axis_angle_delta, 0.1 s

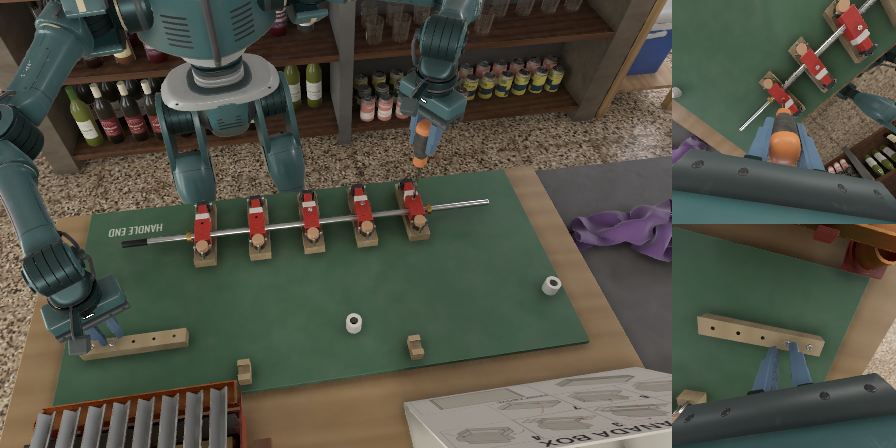R 606 -291 882, 0 0 -100, 29 -96 0, 16. L 469 326 1039, 1 -1 -100, -91 -41 -1, 29. Base. Camera 1068 -27 1655, -59 18 -79, 29 96 0

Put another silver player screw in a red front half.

right position: 0.3 -0.4 0.0; rotation: -0.14 -0.10 0.99 1.6
left position: -0.1 0.2 -0.6; rotation: 0.03 0.01 -1.00 31.5; gripper: 0.0
